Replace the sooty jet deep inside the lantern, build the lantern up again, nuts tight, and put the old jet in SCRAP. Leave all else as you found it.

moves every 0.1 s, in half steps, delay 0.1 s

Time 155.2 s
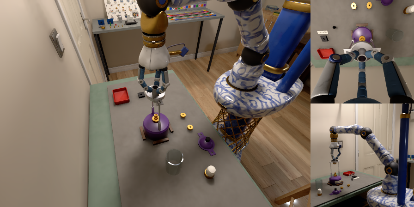C545 R498579345500600500474500403017t500483646i514508646m486508646e567520389

R500510500
R500508500
R500510500
R500510500
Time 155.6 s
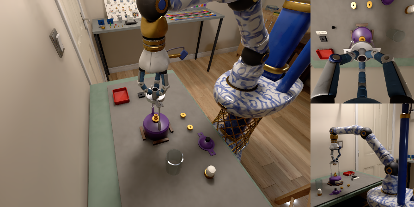C545 R498581345500600500475500403017t500483646i514508646m486508646e567520389

R500510500
R501510502
R501508502
R500508500i480487487
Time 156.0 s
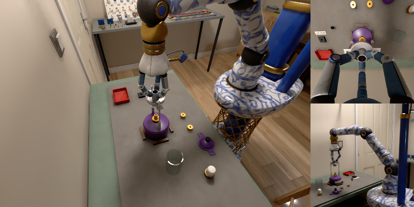C545 R498583345500600500474500403017t500483646i514508646m486508646e567520389

R500508500
R500506500
hold
hold
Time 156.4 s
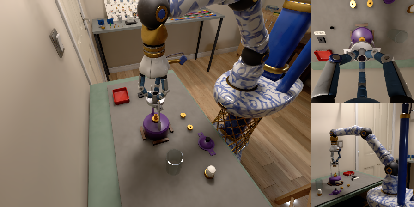C545 R498585345500600500474500403017t500483646i515508646m486508646e567520389

hold
R500512500
R500526500
R500540500
R501546502
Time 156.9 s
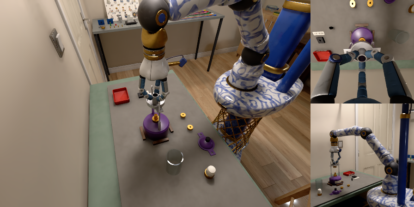C545 R498589345500600500474500403017t500483646i515508646m486508646e566520389

R501546502
R500542500
R500532500
R500520500
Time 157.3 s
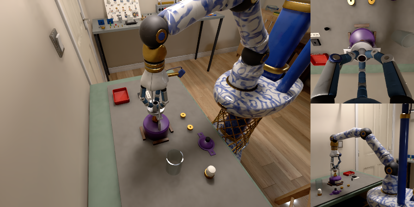C545 R498599345500600500474500403017t500483646i515508646m486508646e566521389

hold
R500502500
hold
hold
hold
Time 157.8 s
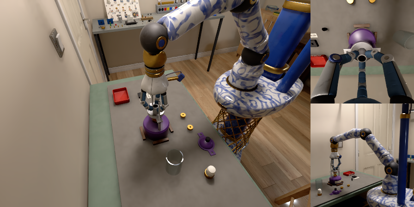C545 R498601345500600500474500403017t500483646i515508646m486508646e565521388

R503500501
hold
R503502501
R500504500
R500506500
